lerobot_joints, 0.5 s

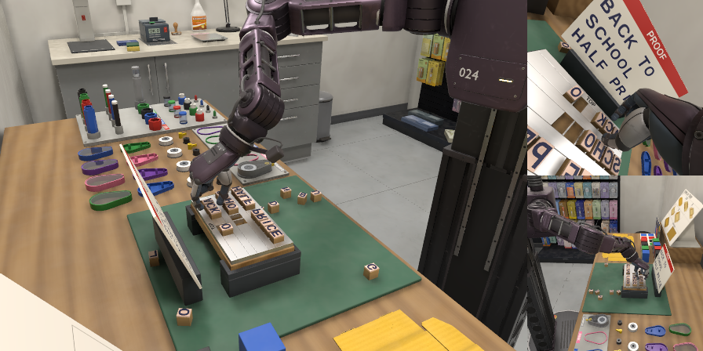R joints 87 54 -116 104 37 -63 83, 523 -273 92, -4 -18 -98, 97 -23 0, 15, tips 12 19 104, 13 57 105, 5 37 53, -8 35 47, -18 35 43. Torso joints 746. Base. Camera 867 297 491, -57 -68 -46, -77 64 0
{"j1.pos": 86.6, "j2.pos": 54.1, "j3.pos": -115.8, "j4.pos": 104.4, "j5.pos": 36.8, "j6.pos": -63.1, "j7.pos": 83.3, "grip.pos": 19, "thumb_x.pos": 12.1, "thumb_y.pos": 19.5, "thumb_z.pos": 104.5, "index_x.pos": 12.7, "index_y.pos": 56.8, "index_z.pos": 105.2, "middle_x.pos": 5.5, "middle_y.pos": 37.5, "middle_z.pos": 52.8, "ring_x.pos": -8.1, "ring_y.pos": 35.5, "ring_z.pos": 47.5, "little_x.pos": -18.2, "little_y.pos": 34.6, "little_z.pos": 43.0, "t1.pos": 746.0, "forward.pos": 0.0, "left.pos": 0.0, "turn_left.pos": 0.0}

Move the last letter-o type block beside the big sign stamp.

{"j1.pos": 90.5, "j2.pos": 51.1, "j3.pos": -113.1, "j4.pos": 103.4, "j5.pos": 48.3, "j6.pos": -64.5, "j7.pos": 76.4, "grip.pos": 18, "thumb_x.pos": 13.1, "thumb_y.pos": 20.1, "thumb_z.pos": 104.6, "index_x.pos": 12.7, "index_y.pos": 57.8, "index_z.pos": 105.2, "middle_x.pos": 5.5, "middle_y.pos": 35.8, "middle_z.pos": 59.5, "ring_x.pos": -8.0, "ring_y.pos": 34.5, "ring_z.pos": 52.4, "little_x.pos": -17.4, "little_y.pos": 32.6, "little_z.pos": 48.8, "t1.pos": 748.0, "forward.pos": -0.1, "left.pos": -0.1, "turn_left.pos": 0.0}
